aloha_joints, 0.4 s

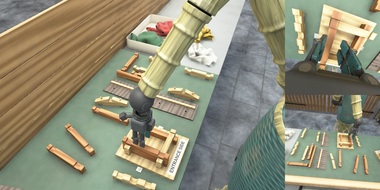R joints 146 -7 37 120 -30 -32 50, 539 92 131, 1 0 -100, 18 -98 0, 40. Torso joints 613. Base. Camera 231 499 880, 42 -57 -70, -81 -59 -1
[2.551, -0.115, 0.640, 2.094, -0.528, -0.553, 0.880, 0.35, 0.613, 0.000, 0.000, 0.000]

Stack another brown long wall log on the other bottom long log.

[2.441, -0.038, 0.572, 1.917, -0.554, -0.671, 0.749, 0.41, 0.614, 0.000, 0.000, 0.000]
